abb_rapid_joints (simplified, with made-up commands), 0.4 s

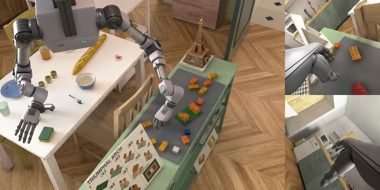R joints -17 17 137 152 53 -161, 454 -291 1104, 54 -45 -71, 79 -1 61, 96, tips 15 -12 123, 26 105 124, 5 106 125, -16 106 122, -40 102 103. L joints -11 40 96 73 -64 -65, 363 402 873, 0 0 -100, -51 86 0, 47, tips 15 -16 125, 23 -78 125, 5 -78 126, -11 -40 66, -27 -38 59. Torso joints 604. Base. Camera 1492 52 2356, -67 15 -72, 24 97 -3
T_ROB_R: MoveAbsJ [-17.1,17.1,137.4,152.4,53.0,-160.7], v10, fine, tool0;
T_ROB_R: g_MoveTo 96.0;
T_ROB_R: Set_thumb [15.0,-12.0,123.1];
T_ROB_R: Set_index [25.9,105.4,124.4];
T_ROB_R: Set_middle [5.0,106.3,125.3];
T_ROB_R: Set_ring [-16.1,106.2,121.7];
T_ROB_R: Set_little [-39.7,102.0,103.2];
T_ROB_L: MoveAbsJ [-11.1,40.3,95.6,72.9,-64.5,-65.4], v10, fine, tool0;
T_ROB_L: g_MoveTo 47.3;
T_ROB_L: Set_thumb [15.2,-16.0,124.6];
T_ROB_L: Set_index [23.3,-78.1,125.2];
T_ROB_L: Set_middle [5.0,-78.5,125.7];
T_ROB_L: Set_ring [-11.3,-40.3,66.0];
T_ROB_L: Set_little [-27.1,-37.9,59.0];
Set_torso [603.9];
Set_base [0.0,0.0,0.0];

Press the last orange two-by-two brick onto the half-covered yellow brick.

T_ROB_L: MoveAbsJ [-14.2,29.2,104.0,52.1,-59.1,-42.8], v300, fine, tool0;
T_ROB_L: g_MoveTo 47.5;
T_ROB_L: Set_thumb [15.2,-15.6,124.6];
T_ROB_L: Set_index [23.1,-78.3,125.2];
T_ROB_L: Set_middle [5.0,-78.6,125.7];
T_ROB_L: Set_ring [-11.5,-40.4,65.7];
T_ROB_L: Set_little [-27.4,-37.8,59.1];
Set_base [0.0,0.3,0.0];
